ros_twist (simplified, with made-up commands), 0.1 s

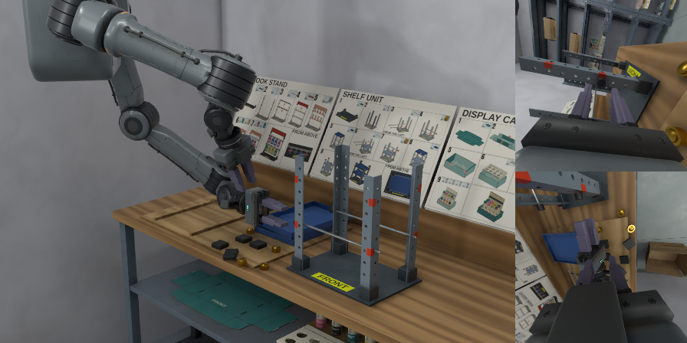R 395 -10 221, 31 23 -92, -74 -55 -38, 30. L 488 -18 128, 58 -82 0, -2 -1 -100, 34. Base. Camera 254 -1700 754, 10 95 -28, 99 -10 -1

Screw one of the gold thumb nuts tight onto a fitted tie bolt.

right_twist: {linear: {x: 0.000, y: 0.000, z: 0.000}, angular: {x: 0.00, y: 0.00, z: 0.00}}
right_gripper: {position: 0.030}
left_twist: {linear: {x: 0.000, y: 0.000, z: 0.000}, angular: {x: 0.00, y: 0.00, z: 0.00}}
left_gripper: {position: 0.034}
cmd_vel: {linear: {x: 0.000, y: 0.000}, angular: {z: 0.00}}
